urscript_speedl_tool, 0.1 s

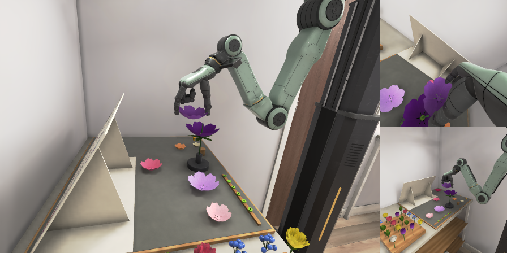R 18 150 652, 1 100 -1, -97 0 -26, 68, tips 19 -6 149, 19 109 150, 8 53 83, -13 50 73. Base. Camera 391, 3 31 95, 100 -9 0

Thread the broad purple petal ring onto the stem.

speedl(in_tool([0.007, -0.091, 0.015, -0.01, 0.30, -0.01]), a=5)
rq_move(137)
set_thumb([0.000, 0.000, 0.000])
set_index([0.000, 0.000, 0.000])
set_middle([0.000, 0.000, 0.000])
set_ring([0.000, 0.000, 0.000])
set_base([0.000, 0.000, 0.00])
